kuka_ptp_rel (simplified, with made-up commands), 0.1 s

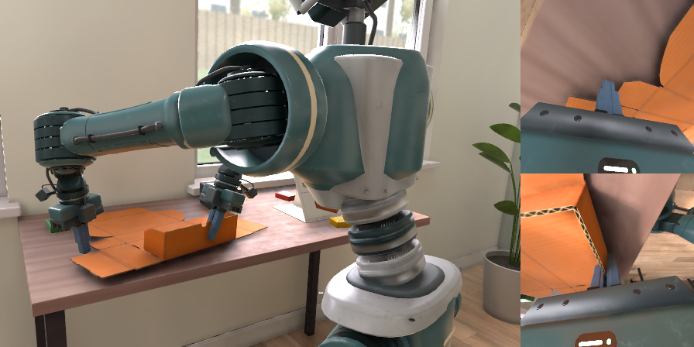R joints 87 31 -113 108 -98 45 -12, 403 -28 45, 4 38 -93, -100 1 -4, 2. L joints 78 27 -98 54 96 -69 39, 589 206 21, 0 -13 -99, 22 -97 13, 0. Torso joints 345. Base. Camera -316 641 410, 63 -75 -20, -76 -65 4

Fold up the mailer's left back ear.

R: GRIP(0.0)
L: PTP_REL {A1 0.37, A2 -0.55, A3 -0.95, A4 -0.09, A5 0.65, A6 0.44, A7 0.38}
L: GRIP(0.9)
